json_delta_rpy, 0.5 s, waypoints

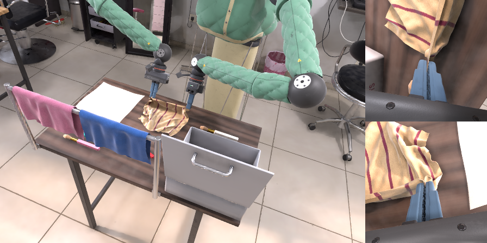R 548 -86 830, 46 14 -88, 28 -96 0, 2. L 496 98 833, 46 14 -88, -84 -25 -48, 2. Camera 1330 587 1653, -62 -38 -69, -60 80 10

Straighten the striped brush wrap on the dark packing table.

{"right": {"position": {"x": -35.1, "y": -10.2, "z": -30.7}, "rotation": {"roll": 1.2, "pitch": -4.1, "yaw": -0.2}, "grip": 0.03}, "left": {"position": {"x": -35.4, "y": -9.9, "z": -31.5}, "rotation": {"roll": 1.2, "pitch": -4.0, "yaw": 0.1}, "grip": 0.03}}
